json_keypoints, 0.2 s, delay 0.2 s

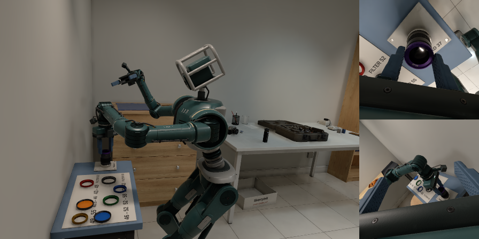R 436 -227 401, 42 90 -14, 81 -44 -39, 110. L 497 33 84, 0 1 -100, -81 -59 0, 46. Base. Camera 369 1180 524, -19 -95 -23, -98 18 7
{"right": {"points": [386.1, -334.8, 417.2, 383.8, -198.6, 425.9, 489.0, -255.6, 375.2]}, "left": {"points": [497.1, 32.5, 204.0, 469.9, 13.7, 83.9, 523.3, 52.9, 84.0]}, "base": [0.0, 0.0, 0.000]}

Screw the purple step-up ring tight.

{"right": {"points": [386.2, -334.8, 417.1, 383.8, -198.6, 425.9, 489.2, -255.6, 375.2]}, "left": {"points": [497.2, 32.5, 206.0, 465.0, 7.9, 85.9, 528.2, 58.8, 86.0]}, "base": [0.0, 0.1, 0.000]}
